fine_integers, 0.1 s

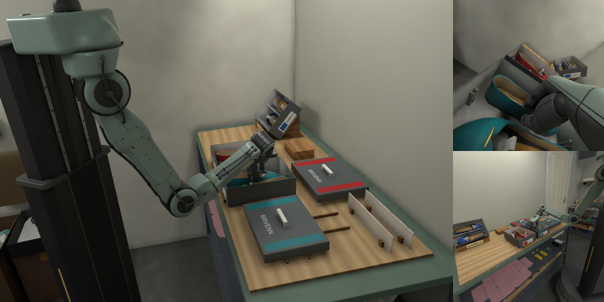R 262 528 54, -4 8 -100, -47 88 9, 0, tips 20 46 148, 31 63 150, 8 64 149, -14 51 67. Base. Camera 732 -659 767, -40 82 -41, 91 41 -7
26225,52754,5359,7593,-30285,-1427,0,2018,4574,14808,3101,6345,14979,844,6369,14929,-1352,5143,6690,0,0,0

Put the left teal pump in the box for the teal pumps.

26168,52811,5374,7612,-30340,-1171,0,2102,5338,14599,2984,5921,14827,763,5954,14743,-1349,5147,6682,-1,0,1
